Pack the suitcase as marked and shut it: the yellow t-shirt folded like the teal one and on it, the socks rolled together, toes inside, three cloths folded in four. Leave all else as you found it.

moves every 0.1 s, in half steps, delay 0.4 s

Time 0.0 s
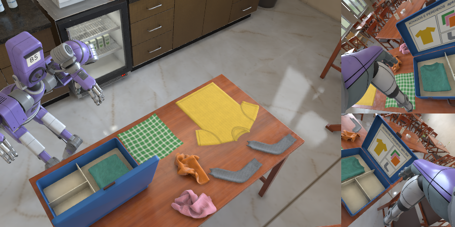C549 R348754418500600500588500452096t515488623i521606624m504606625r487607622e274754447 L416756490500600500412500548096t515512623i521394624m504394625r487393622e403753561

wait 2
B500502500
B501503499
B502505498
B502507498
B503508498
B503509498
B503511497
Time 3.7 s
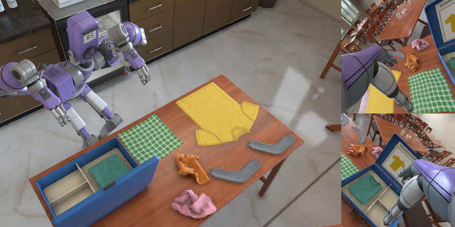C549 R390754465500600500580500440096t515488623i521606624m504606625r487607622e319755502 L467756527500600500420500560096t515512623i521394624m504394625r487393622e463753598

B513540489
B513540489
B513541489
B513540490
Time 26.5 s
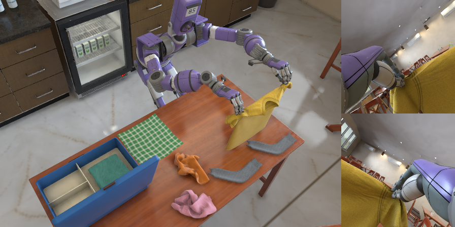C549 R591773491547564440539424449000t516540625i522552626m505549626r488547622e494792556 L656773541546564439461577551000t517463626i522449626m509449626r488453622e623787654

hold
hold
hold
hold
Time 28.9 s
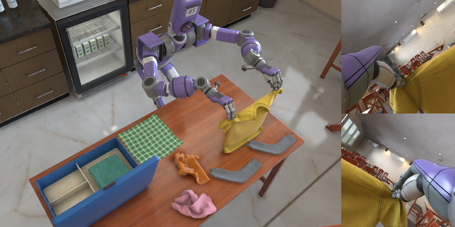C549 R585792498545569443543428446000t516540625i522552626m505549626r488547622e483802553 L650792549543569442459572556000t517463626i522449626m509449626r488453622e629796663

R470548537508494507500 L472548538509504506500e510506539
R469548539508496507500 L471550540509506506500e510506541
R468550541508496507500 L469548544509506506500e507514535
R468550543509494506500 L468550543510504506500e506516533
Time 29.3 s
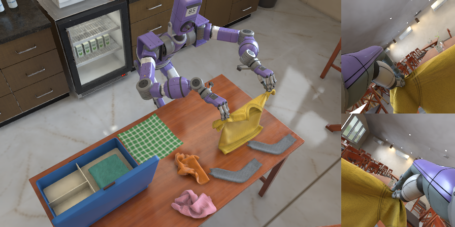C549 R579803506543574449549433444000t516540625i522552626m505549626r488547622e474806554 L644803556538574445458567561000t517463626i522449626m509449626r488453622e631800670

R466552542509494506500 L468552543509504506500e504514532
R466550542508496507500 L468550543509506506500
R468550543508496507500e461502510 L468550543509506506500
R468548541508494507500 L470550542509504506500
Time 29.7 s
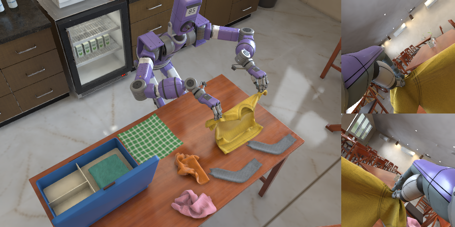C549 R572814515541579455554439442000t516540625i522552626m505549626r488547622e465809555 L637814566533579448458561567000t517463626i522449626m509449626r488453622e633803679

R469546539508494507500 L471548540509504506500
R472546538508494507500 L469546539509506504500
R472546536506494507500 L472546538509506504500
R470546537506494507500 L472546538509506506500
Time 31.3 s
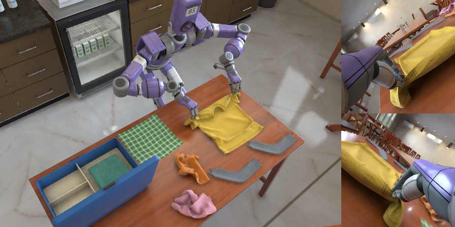C549 R546853548529593476573462443000t516541625i522552626m505549626r488547622e439815566 L612853599515593465463538585000t517463626i522449626m509449626r488453622e633813703

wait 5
R495502507503498503500 L494502509504504501500
R488506514506494507500 L490506515507508503500
R483510521507490509500 L485510522511510504500
R482512523508488512500t503532483 L481514525515512506500
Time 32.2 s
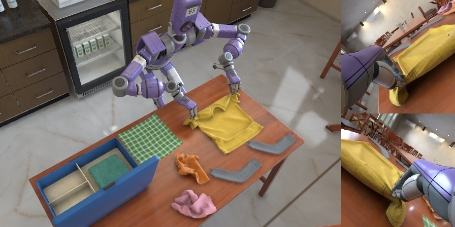C549 R546854549529593477573463443000t516542625i522552626m505549626r488547622e438815566 L612854599515593466463538585000t517463626i522449626m509449626r488453622e633813703

R479516524507488514500 L481516527516512504500
R479518524507488514500 L481516527516512504500
R479518524509488515500 L483518526516514504500
R479518524509488515500 L484518524516514504500
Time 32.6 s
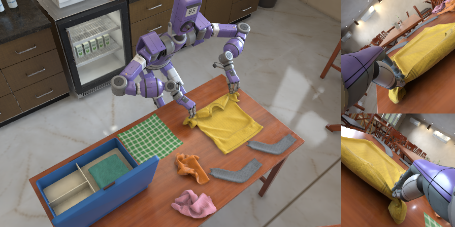C549 R543855553525595482578469445000t516542625i522552626m505550626r488547622e436813567 L609855603511595471467531589000t517463626i522449626m509449626r488453622e632812706

R482520523509486515500 L484520524517512505500
R483520521507488514500 L484522524517512505500
R485518516506490511500 L488518519514510503500
R489514511505492509500 L493514512510506502500e501492496
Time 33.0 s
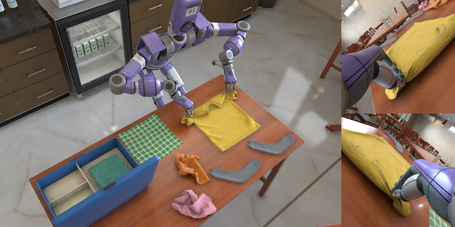C549 R538859558516598490585481451000t516542624i522552626m505550626r488547622e434812568 L604859609505598481476520595000t517463626i522449626m509449626r488453622e632810708

R493508506e503492499 L497508507
hold
hold
R500500500
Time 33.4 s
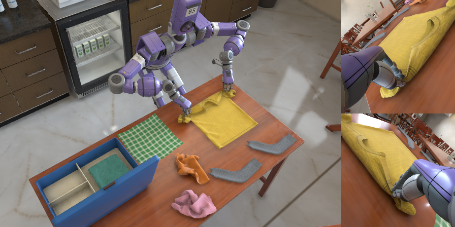C549 R535863562508600496590491457000t516543624i522552626m505550627r488547622e433811569 L601863613502600491482509598000t517463626i522449626m509449626r488453622e632810708

hold
hold
L500500500
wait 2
Rt503531484i497481491 Lt502463482
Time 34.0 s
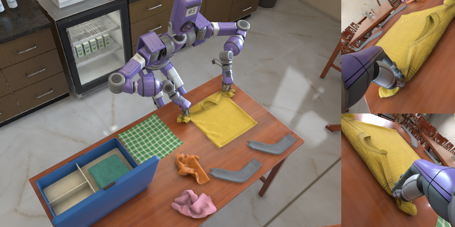C549 R534864563507600497591493459000t516543624i522552626m505550627r488547622e433810569 L601864614501600493483507598000t517463626i522449626m508449626r488453622e632809708

Rt502518491i498491495m500497496r499507501 Lt501476490i498508497m496504497r499493501
Rt500494499i499509500m499514501r499518501 Lt499499497i499490500m496489499r499479502
Rt500480500i499517500m500518500r500520500 Lt498515499i500481500m497480500r500479500
Rt500476501i499519499m500515499r500521500 Lt498519499i499481499m498480500
Ri500515499m500512498r501510499 Li499485499m499486500r501493498
Rt500492500i500507499m500507499r500506499 Lt500507500i499494499m499495500r500495499
Rt500499500i500501500m500504500 Lt500501500
Lm500501500
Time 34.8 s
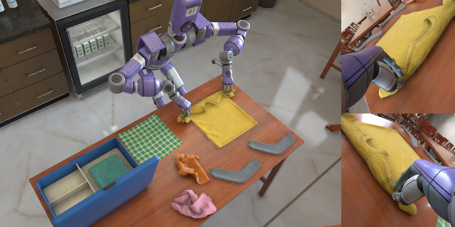C549 R534864563506600497591493459023t515528624i521566626m504566626r487567622e433810569 L601864614501600493483507598025t515472624i522433626m505432625r487432622e632809708

hold
hold
hold
R500498500 L500498500
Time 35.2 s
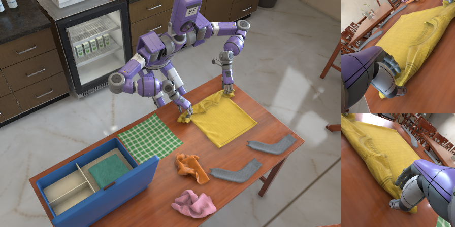C549 R534864563506600497591493459037t515521624i521572625m504572625r487573622e433810569 L601864614501600493483507598037t515479624i521427625m504427625r487427622e632809708

R500496500 L500496500
R503492499501500503500 L501492498
R503488499 L500488496502500501500
R505484498501500503500 L500484494504502501500
R508478497503498503500 L499478491504502500500
R512474496502498505500 L500474489504502500500
R517466496502496505500 L500466485506504500500
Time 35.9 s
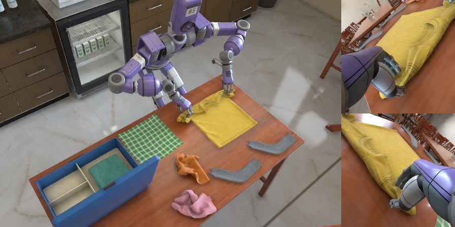C549 R534863563505600497591494459037t515521624i521572625m504572625r487573622e434810568 L601863614501600493483507598036t515479624i521427625m504428625r487427622e632809708

R519462497502496505500 L499462480506504502500
R516466493500498504500 L500468483504502501500
R512476496501498503500 L501476487502502501500
R507488499 L500486494
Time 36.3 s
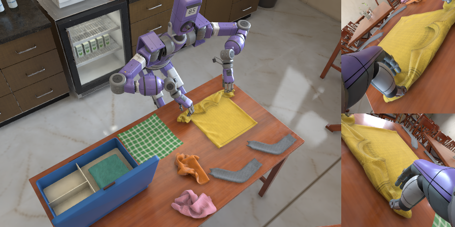C549 R536858562503600499592497460036t515521624i521572625m504572625r487573622e438809566 L601858612501600497485503599036t515479624i521427625m504428625r487427622e633806704

hold
hold
R501500503500498500500t500501500r500499500 L498502499500502500500i500499500
R510500506500492500500t500502500r500497500 L490502492500508500500r500503500
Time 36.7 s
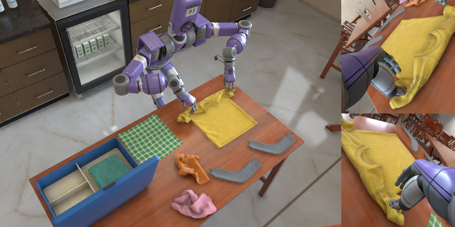C549 R539851562500600500592500462036t515521624i521572625m504572625r487573622e442808563 L601851609500600499487501599036t515479624i521427625m504428625r487427622e633804700

R521502511500484500500t500508499i500497500m500498500 L483502484500516500500t501492499i500503500m500502499
R529506514501478498500t500502500i500499500 L475504477500522500500t500498500i500501500m500502500r500502500
R534508518501472498500t500505499i500498500 L470508473498528499500t500497500i500501500e503498471
R534510518499470497500t501511497i500494499m500496499 L469510475497530501500t501488498i500507499m500504500
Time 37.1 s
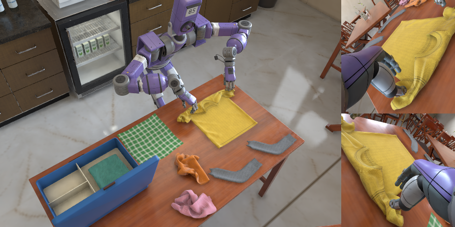C549 R540851562500600500593500463036t515521624i521572625m504572625r487573622e442808563 L600851609500600499488501599036t515479624i521427625m504428625r487427622e634804699

R532512517499468497500t500501500i500499500m500499500 L473512476497532501500t500501500i501500500m501500500
R526514515501470498500t500505499i500497499m500498499 L478514480498530499500t501492498i500505499m500503499
R523514512501472498500t499492502i500502501m500501501 L481514484498530499500t499507501i500498501m500499500
R520516510501474498500 L482514486499526502500
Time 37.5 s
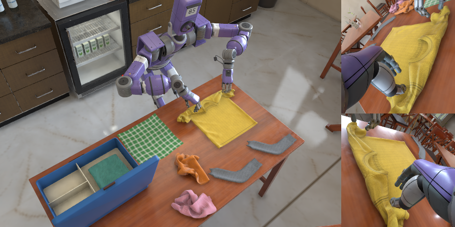C549 R545852565501600500597500478030t515526624i521571625m504571625r487570621e447809561 L596852604500600499504501600031t515475624i521428625m504429625r487430621e634804695

R514516508500478500500 L487516488499520502500
R512520507500486500500 L489522491498514499500
R510522506500492500500 L490524494500508500500
R507526505498494499500e507504499 L491526494500506500500
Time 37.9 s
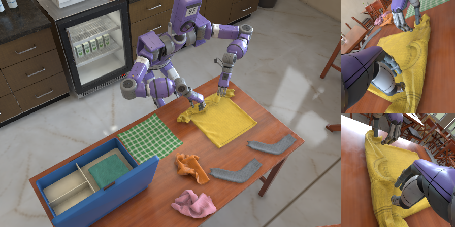C549 R552855568502600500600498503025t515529624i521568625m504569625r487570621e453812558 L590855599500600498530502595025t515471623i521432625m504431625r487430621e634806688

R507528505500494500500 L493528495500506500500
R506522502 L497526497500504500500
R502518501500498500500 L498518499500502500500
L500510500500502500500
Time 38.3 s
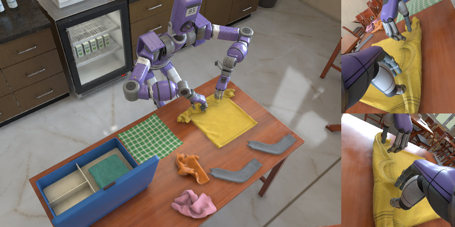C549 R555860570502600501599498513030t515525624i521569626m504570626r487570621e456814558 L587860597499600498539503592030t515476624i521430626m504431625r487430621e634809685

hold
hold
hold
Rt500506500i500494500m500494500r500495500 Lt500496501i500506500m500504501r500505500
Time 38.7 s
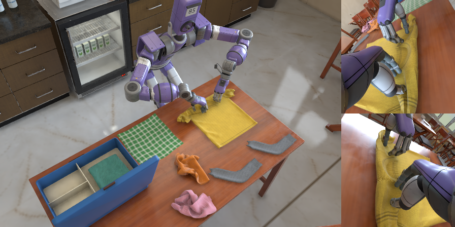C549 R555865570502600501599498516030t515524624i521569626m504570626r487570621e457815558 L586865597499600498541502591030t515476624i521430626m504431625r487430621e633811684

hold
Ri500494500m500494500r500495500 Lt500495500i500506500m500505500r500505500
R500502500t500505500i500494500m500494500r500495500 Lt500494500i500506500m500506500r500505500
Rt500504500i500494500m500494500r500495500 Lt500494500i500506500m500506500r500505500
Rt500504500i500494500m500494500r500495500 Li500506500m500506500r500505500
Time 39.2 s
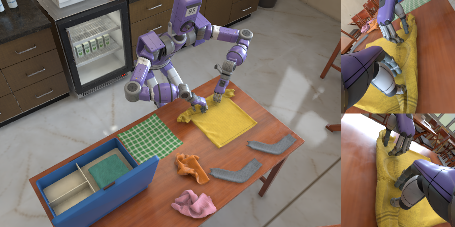C549 R555865570502600500599498516022t515528624i521565626m504565626r487567622e457815558 L587865597499600498542502591025t515473625i521434626m504433626r487433622e633811684

Rt500504500i500494500m500494500r500495500 Lt500495500i500506500m500506500r500505500
Rt500505500i500494500m500494500r500495500 Lt500494500i500506500m500506500r500505500
Rt500505500i500493500m500494500r500495500 Lt500494500i500507500m500506500r500505500
Rt500505500i500493499m500494499r500495500 Lt500494499i500507499m500506499r500505500
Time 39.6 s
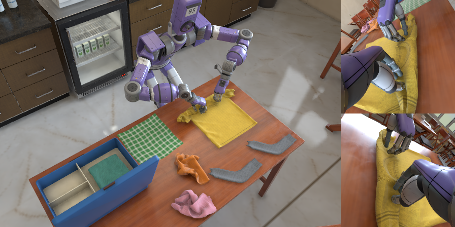C549 R555865570502600500599498516010t515533624i521558626m504559626r487561622e457816558 L587865597499600498542502591012t515467625i521441626m504440626r487439622e633811684

Rt500505500i500493498m500494499r500495500 Lt500493499i500507498m500507499r500505500
Rt500505500m500495500r500495500 Lt500493499m500506499r500505500
Rt500506500m500497500r500494500 Lm500505500r500505500
Rt500507499 Lt501494499r500505500
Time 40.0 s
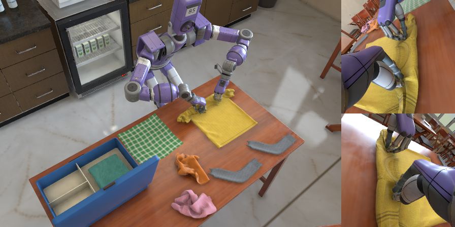C549 R555865570502600500599498516000t515538625i521552626m504552626r487556622e457816558 L587865597499600498542502591001t515462625i521447626m504446626r487444622e633811684

Ri500499500 Li500501500m500501499
Rt502516494i499492497m500495497 Lt502485494i499507497m501504497
Rt503527487i498484493m501491495 Lt504474488i498515493m501508495
Rt505534482i497479490m501489494 Lt505467483i498520491m501510495
